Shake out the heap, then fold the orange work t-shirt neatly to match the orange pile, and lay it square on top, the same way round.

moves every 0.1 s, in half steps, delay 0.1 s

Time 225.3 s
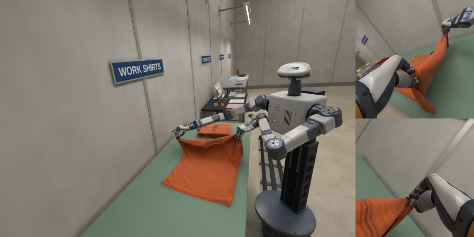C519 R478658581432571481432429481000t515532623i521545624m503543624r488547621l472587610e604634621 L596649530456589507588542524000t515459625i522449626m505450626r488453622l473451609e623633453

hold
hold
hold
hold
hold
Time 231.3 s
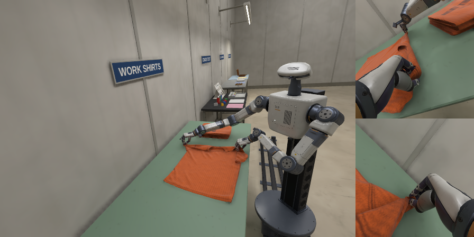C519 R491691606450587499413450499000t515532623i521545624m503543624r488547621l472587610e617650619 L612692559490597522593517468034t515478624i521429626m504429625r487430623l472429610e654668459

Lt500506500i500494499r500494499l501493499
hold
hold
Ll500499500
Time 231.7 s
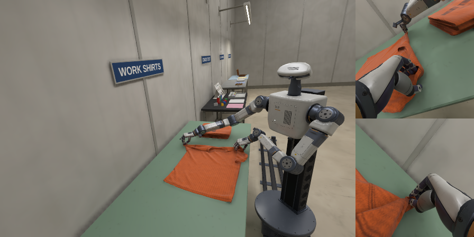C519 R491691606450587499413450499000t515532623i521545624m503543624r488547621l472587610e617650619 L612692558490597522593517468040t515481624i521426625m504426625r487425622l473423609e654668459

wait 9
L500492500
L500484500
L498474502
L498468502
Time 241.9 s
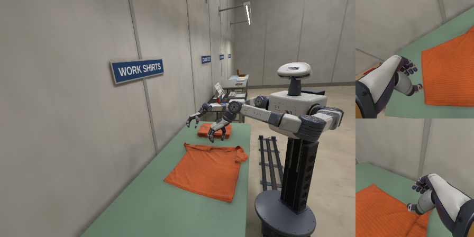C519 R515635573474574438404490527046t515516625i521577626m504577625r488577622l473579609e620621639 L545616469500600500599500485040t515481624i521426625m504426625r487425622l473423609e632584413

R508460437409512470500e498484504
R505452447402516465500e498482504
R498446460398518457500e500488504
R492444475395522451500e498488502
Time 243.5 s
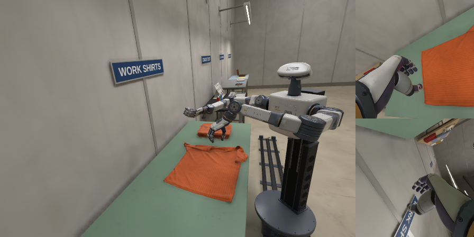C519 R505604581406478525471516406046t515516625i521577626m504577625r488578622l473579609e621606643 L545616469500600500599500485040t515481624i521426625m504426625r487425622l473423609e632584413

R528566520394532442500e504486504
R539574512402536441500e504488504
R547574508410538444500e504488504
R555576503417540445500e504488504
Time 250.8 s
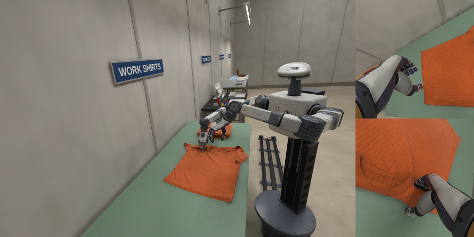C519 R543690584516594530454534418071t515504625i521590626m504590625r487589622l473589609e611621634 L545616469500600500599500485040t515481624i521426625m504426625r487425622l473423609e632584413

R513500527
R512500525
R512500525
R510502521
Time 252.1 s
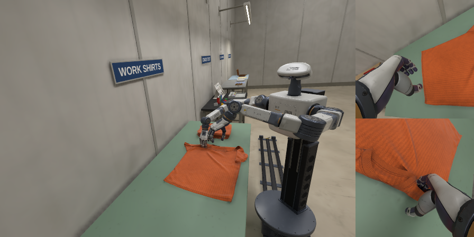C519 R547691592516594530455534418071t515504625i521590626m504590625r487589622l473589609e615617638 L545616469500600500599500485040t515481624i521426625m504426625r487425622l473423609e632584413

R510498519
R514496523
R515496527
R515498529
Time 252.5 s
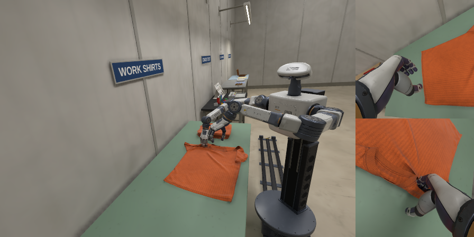C519 R550690597516594530455534418071t515504625i521590626m504590625r487589622l473589609e618613641 L545616469500600500599500485040t515481624i521426625m504426625r487425622l473423609e632584413

R515498527
R515498527
R517498529
R515498527
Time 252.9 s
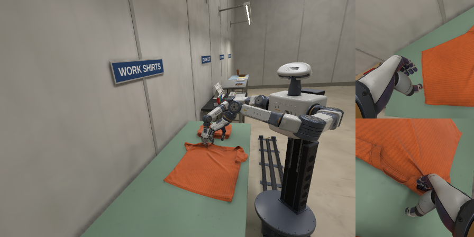C519 R552690601516594530455534418071t515504625i521590626m504590625r487589622l473589609e621608643 L545616469500600500599500485040t515481624i521426625m504426625r487425622l473423609e632584413

R515500529
R515500527
R517500529
R517498529
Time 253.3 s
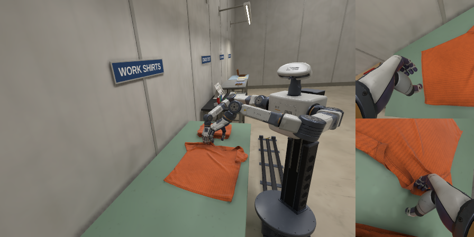C519 R555689607516594530454534418071t515504625i521590626m504590625r487589622l473589609e624603645 L545616469500600500599500485040t515481624i521426625m504426625r487425622l473423609e632584413

R515498529
R515498527
R514496525
R512490525
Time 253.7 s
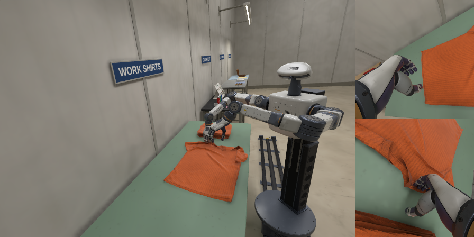C519 R558689613516594530455534418071t515504625i521590626m504590625r487589622l473589609e626598646 L545616469500600500599500485040t515481624i521426625m504426625r487425622l473423609e632584413

R510478521
R510468517
R505460516500502500500
R503458514498506500500
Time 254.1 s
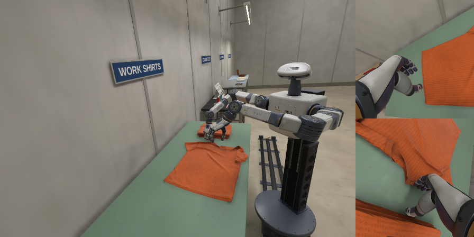C519 R560683617516594530454534418071t515504625i521590626m504590625r487589622l473589609e629592647 L545616469500600500599500485040t515481624i521426625m504426625r487425622l473423609e632584413

R495456507494514505500
R488454499493520507500
R484452496491524509500e520474504
R484452496491526509500e520478504
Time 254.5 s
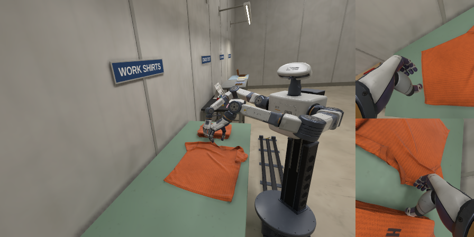C519 R558674617515596524443528423071t515504625i521590626m504590625r487589622l473589609e632586648 L545616469500600500599500485040t515481624i521426625m504426625r487425622l473423609e632584413

R484454496491526509500
R484454496491526509500
R484454496489526509500
R484452496489526509500
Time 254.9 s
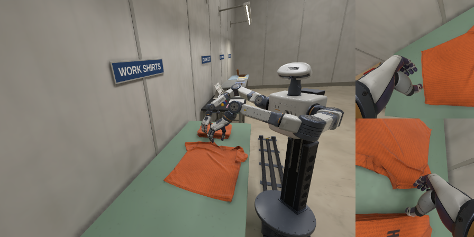C519 R554663615512598513426518435071t515504625i521590626m504590625r487589622l473589609e636581649 L545616469500600500599500485040t515481624i521426625m504426625r487425622l473423609e632584413

R484454496491526509500
R486454495491526509500
R487462495493520507500
R492472499495516507500
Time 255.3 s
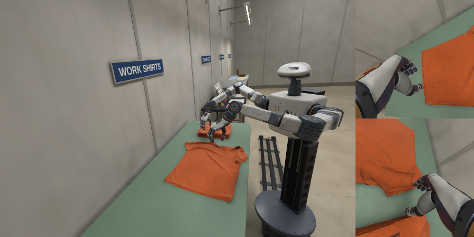C519 R552655614509599506417511446071t515504625i521590626m504590625r487589622l473589609e640576648 L545616469500600500599500485040t515481624i521426625m504426625r487425622l473423609e632584413

R496486498
hold
hold
hold
R507504489500498498500
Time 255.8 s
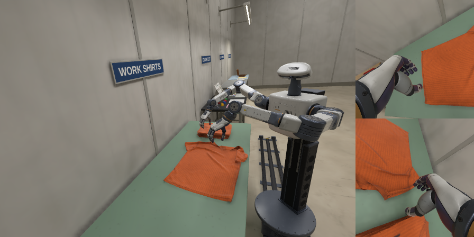C519 R551654614507600505415509449071t515504625i521590626m504590625r487589622l473589609e640575648 L545616469500600500599500485040t515481624i521426625m504426625r487425622l473423609e632584413

R518508476502496498500
R529512461504494496500
R538514450505492493500
R541516444505490493500
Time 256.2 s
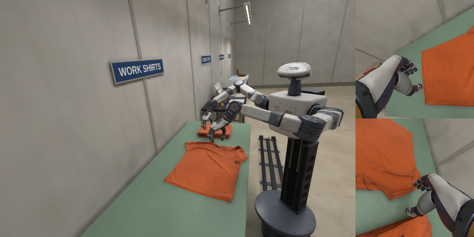C519 R556656607510599507417512446071t515504625i521590626m504590625r487589622l473589609e640574648 L545616469500600500599500485040t515481624i521426625m504426625r487425622l473423609e632584413

R543518444505490493500
R541518446505492493500
R541518444503492494500
R541516444503490494500
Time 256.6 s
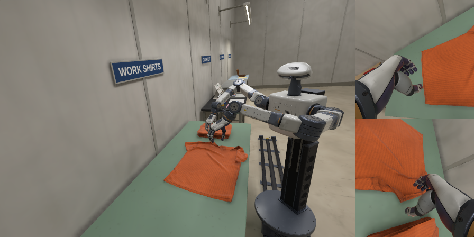C519 R565659596514598512421518441071t515504625i521590626m504590625r487589622l473589609e638573647 L545616469500600500599500485040t515481624i521426625m504426625r487425622l473423609e632584413

R541516444505490493500
R541516444505490493500
R543518444505490493500
R541518444505492493500
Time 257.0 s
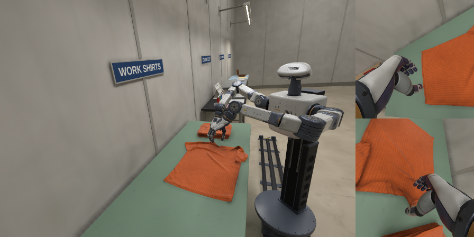C519 R574663585517597517427524436071t515504625i521590626m504590625r487589622l473589609e635576647 L545616469500600500599500485040t515481624i521426625m504426625r487425622l473423609e632584413

R541518444505492493500
R541516444503490494500
R543518444503490492500
R543518446505490491500
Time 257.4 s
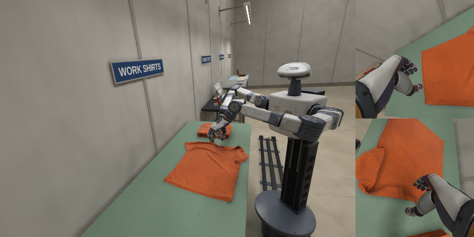C519 R582666573520596521432529433071t515504625i521590626m504590625r487589622l473589609e629587647 L545616469500600500599500485040t515481624i521426625m504426625r487425622l473423609e632584413

R539516446505492493500
R532512455504492496500
R525510468504494496500
R514506483
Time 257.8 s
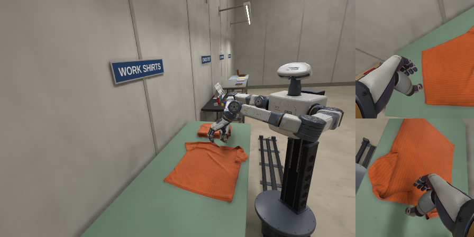C519 R589669565523594525437534430071t515504625i521590626m504590625r487589622l473589609e624602645 L545616469500600500599500485040t515481624i521426625m504426625r487425622l473423609e632584413

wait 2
R500500500
hold
R500506500500498500500
R500516502500494500500
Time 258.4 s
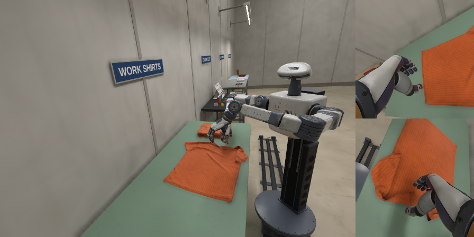C519 R590669564523594526437534430071t515504625i521590626m504590625r487589622l473589609e624604645 L545616469500600500599500485040t515481624i521426625m504426625r487425622l473423609e632584413

R500530504500488500500
R501542506500484500500
R501550508500480500500
R501552508498478500500
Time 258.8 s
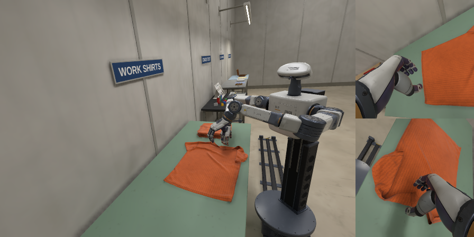C519 R590676565521594528444535425071t515504625i521590626m504590625r487589622l473589609e624606645 L545616469500600500599500485040t515481624i521426625m504426625r487425622l473423609e632584413

R501548508498480500500
R503544506500486500500
R500536504500490502500
R500528502
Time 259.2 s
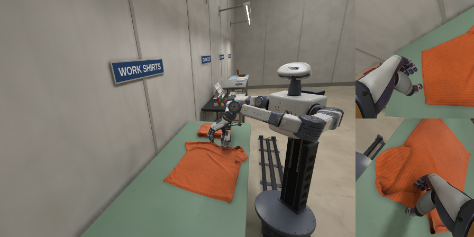C519 R590686566517594530454534418071t515504625i521590626m504590625r487589622l473589609e624609644 L545616469500600500599500485040t515481624i521426625m504426625r487425622l473423609e632584413

R502522504
R503518506
R505512512
R510506517
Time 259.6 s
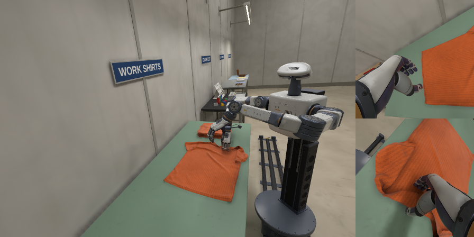C519 R590690567516594530455534418071t515504625i521590626m504590625r487589622l473589609e625610645 L545616469500600500599500485040t515481624i521426625m504426625r487425622l473423609e632584413

R514502523
R514500525
R515498527
R515498527
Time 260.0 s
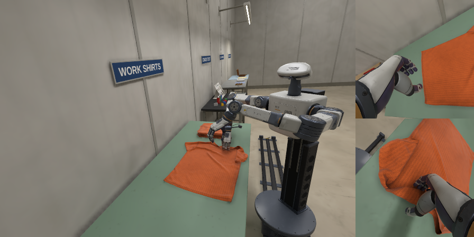C519 R593690572516594530455534418071t515504625i521590626m504590625r487589622l473589609e626601646 L545616469500600500599500485040t515481624i521426625m504426625r487425622l473423609e632584413

R517498527
R517498527
R517496529
R517496529
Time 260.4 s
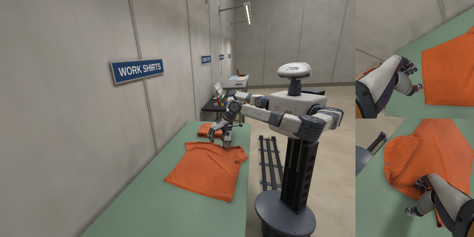C519 R597690578516594530455534418071t515504625i521590626m504590625r487589622l473589609e627591647 L545616469500600500599500485040t515481624i521426625m504426625r487425622l473423609e632584413

R517496529500502498500
R519498528500506498500
R519498528500508500500
R519500528500508500500
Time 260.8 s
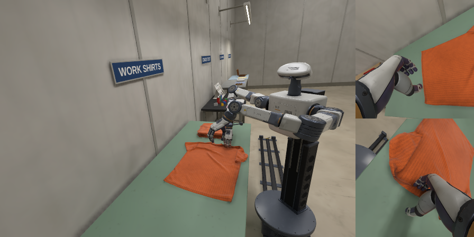C519 R600689583517594529453534419071t515504625i521590626m504590625r487589622l473589609e629581646 L545616469500600500599500485040t515481624i521426625m504426625r487425622l473423609e632584413

R519500528500508500500
R519500528500508500500
R517500529500508500500
R517500529502508500500
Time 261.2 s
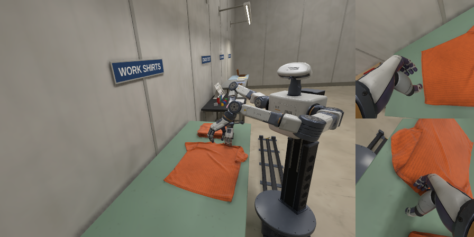C519 R604689589518594528448534421071t515504625i521590626m504590625r487589622l473589609e631574645 L545616469500600500599500485040t515481624i521426625m504426625r487425622l473423609e632584413

R519500528502508500500
R519500528500508500500
R519500528500508500500
R517500529500508500500
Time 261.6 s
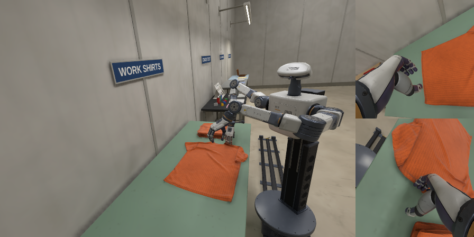C519 R607689595520594527444534425071t515504625i521590626m504590625r487589622l473589609e633569644 L545616469500600500599500485040t515481624i521426625m504426625r487425622l473423609e632584413

R514492525500506500500
R510478521
R505464516
R503458512
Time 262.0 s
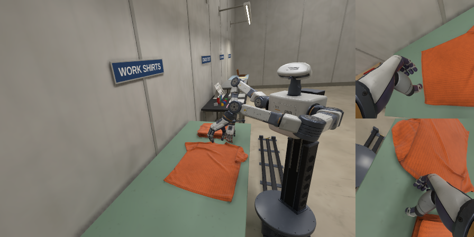C519 R610685600521594527441534427071t515504625i521590626m504590625r487589622l473589609e635561642 L545616469500600500599500485040t515481624i521426625m504426625r487425622l473423609e632584413

R491454509500506500500
R474454502498512502500
R455456496497518506500
R443456491495524509500
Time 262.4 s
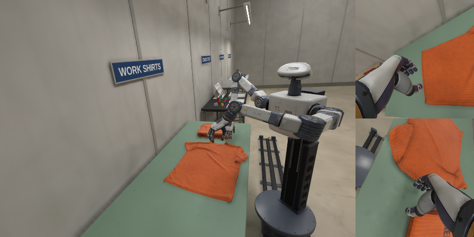C519 R607677601521595525437533430071t515504625i521590626m504590625r487589622l473589609e634549634 L545616469500600500599500485040t515481624i521426625m504426625r487425622l473423609e632584413

R437456490495528509500
R437454490495528509500
R437456490495526509500
R435454490493526509500
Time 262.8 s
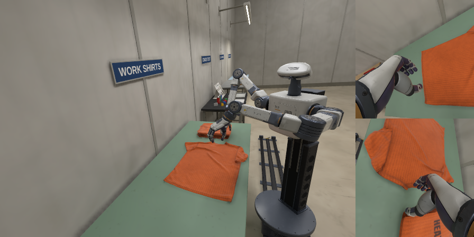C519 R594668598519596518423526442071t515504625i521590626m504590625r487589622l473589609e635543629 L545616469500600500599500485040t515481624i521426625m504426625r487425622l473423609e632584413

R437456490493528509500
R437454490495528511500
R437454490495528511500
R437454492495526511500
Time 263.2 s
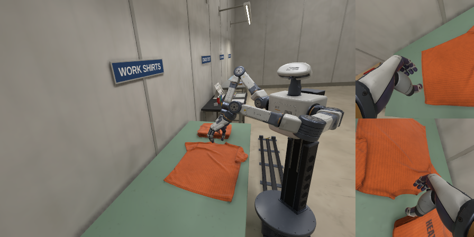C519 R581659595516598510412519457071t515504625i521590626m504590625r487589622l473589609e637541628 L545616469500600500599500485040t515481624i521426625m504426625r487425622l473423609e632584413

R435456490495526509500
R437456488495526509500
R443460489495524509500
R455468492497520508500e496502500
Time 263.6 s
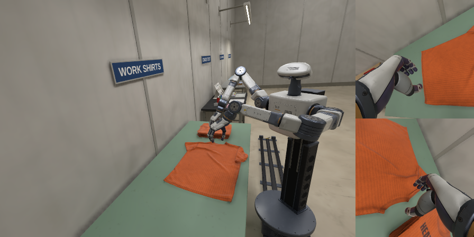C519 R568650593511599504404512474071t515504625i521590626m504590625r487589622l473589609e637543630 L545616469500600500599500485040t515481624i521426625m504426625r487425622l473423609e632584413

R474480496498512504500e496498496
R488490499
hold
hold
